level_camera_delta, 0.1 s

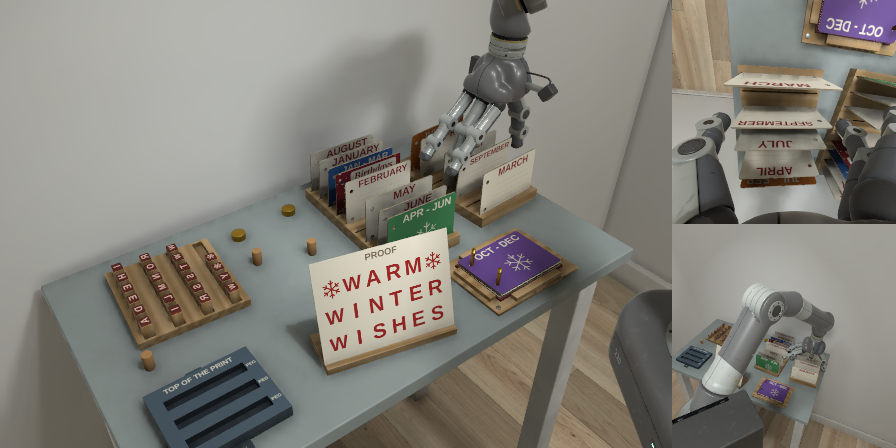R 257 591 1003, -7 100 -6, -78 -9 -62, 146, tips 0 -86 176, 30 124 157, 0 84 178, -30 125 156. Base. Camera 692, -1 60 80, 100 2 0

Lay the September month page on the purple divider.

R500503500500500500499t500499500i500500500m500500500r500501500
